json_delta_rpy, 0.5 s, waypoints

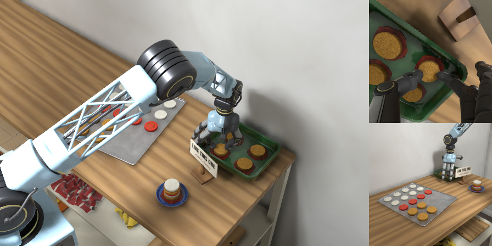R 840 27 906, -1 1 -100, -67 74 1, 29, tips 0 -28 175, 30 103 172, 0 24 177, -30 103 172. Base. Camera -40 -786 2195, 46 54 -70, 76 -64 1

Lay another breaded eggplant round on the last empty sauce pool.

{"arm": {"position": {"x": 0.6, "y": 0.2, "z": -2.8}, "rotation": {"roll": 0.0, "pitch": -0.1, "yaw": 0.0}, "grip": 0.31, "thumb": {"thumb_x": 0.0, "thumb_y": -8.0, "thumb_z": 0.8}, "index": {"index_x": 0.0, "index_y": 21.6, "index_z": -16.1}, "middle": {"middle_x": 0.0, "middle_y": 9.6, "middle_z": 0.7}, "ring": {"ring_x": 0.0, "ring_y": 21.9, "ring_z": -15.3}}}
